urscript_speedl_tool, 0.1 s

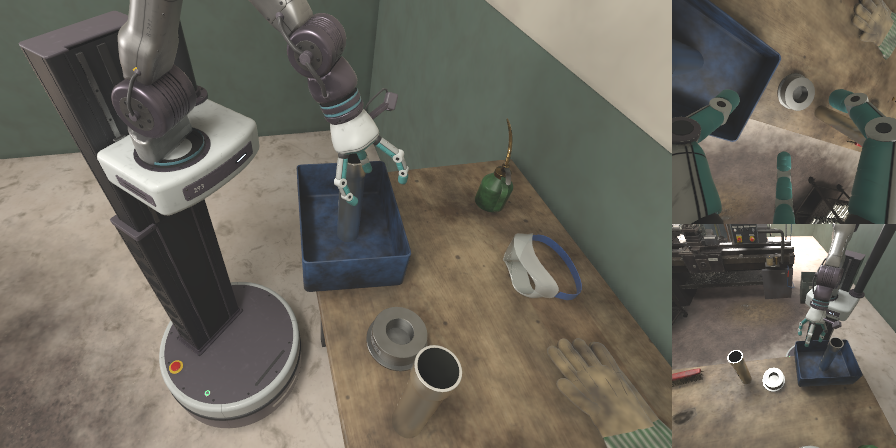R 75 432 483, 41 90 -14, 15 -22 -96, 84, tips 0 -49 123, 42 24 123, -42 24 123. Camera 724, 2 75 67, 100 -3 0

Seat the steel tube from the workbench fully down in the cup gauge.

speedl(in_tool([0.004, 0.231, 0.073, -0.37, 0.18, 0.36]), a=5)
rq_move(75)
set_thumb([0.000, 0.000, 0.000])
set_index([0.000, 0.000, 0.000])
set_middle([0.000, 0.000, 0.000])
